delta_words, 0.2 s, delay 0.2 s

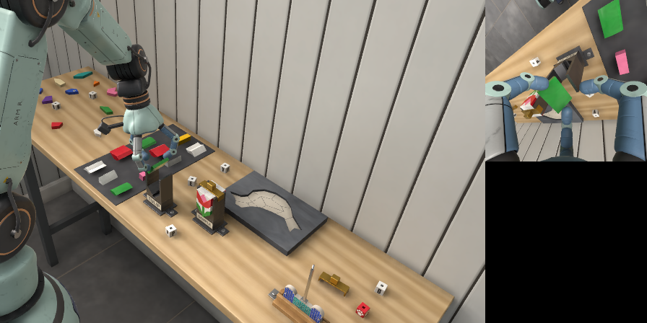R -166 693 876, 23 95 -20, 24 14 96, 50, tips 0 -36 136, 25 15 132, -28 18 134. Base. Camera 820, 5 61 79, 100 -8 0

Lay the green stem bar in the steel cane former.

R right 6 down 62 near 4 tipaway 2 cw 2 tipleft 2 close 15t500503499i500500500m502497499 B500500500
